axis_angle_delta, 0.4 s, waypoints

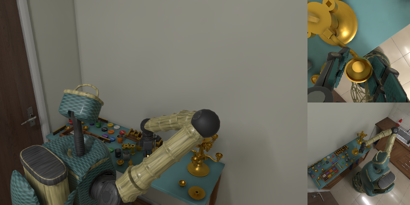R 461 -61 160, 3 1 -100, -67 -74 -3, 46. Camera -463 -869 1174, 68 57 -46, 66 -75 4

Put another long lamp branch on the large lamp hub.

position: 0.0 -0.1 0.3; rotation: -0.06 -0.98 0.20 0.1; gripper: 5.4
